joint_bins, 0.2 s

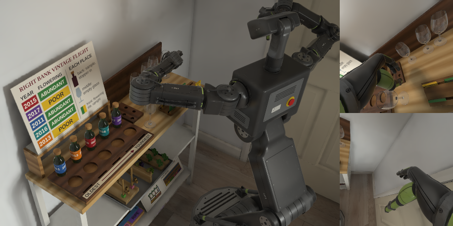R joints 102 78 -61 129 -96 105 -119, 365 -331 331, 0 0 -100, 96 -27 0, 96, tips 15 -12 123, 21 106 124, 4 106 125, -13 107 122, -28 104 102. L joints 101 57 -102 123 53 -87 95, 478 257 162, 4 2 -100, -89 -45 -5, 22, tips 15 -28 124, 24 -65 126, 6 -65 125, -10 -40 66, -22 -39 59. Torso joints 432. Base. Camera -748 1101 1256, 60 -47 -65, -59 -81 4

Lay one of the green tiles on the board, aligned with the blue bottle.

128 128 128 128 128 129 128 255 128 128 128 128 128 128 128 128 128 128 128 128 128 128 128 120 102 128 125 121 126 140 58 128 128 128 128 128 128 128 128 128 128 128 128 128 128 128 127 128 128 128
